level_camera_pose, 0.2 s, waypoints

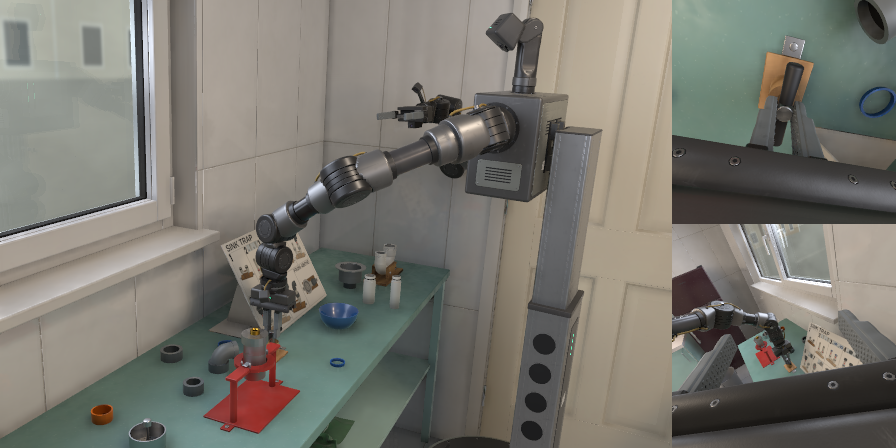R 189 170 2013, -77 7 -64, -63 9 77, 110. L -134 710 1551, 0 100 0, -92 0 40, 16. Camera 779, 1 25 97, 100 -5 0
R547542753423507436437509577110 L467677638500600500408500540016

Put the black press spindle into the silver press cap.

L467674638500600500408500540000
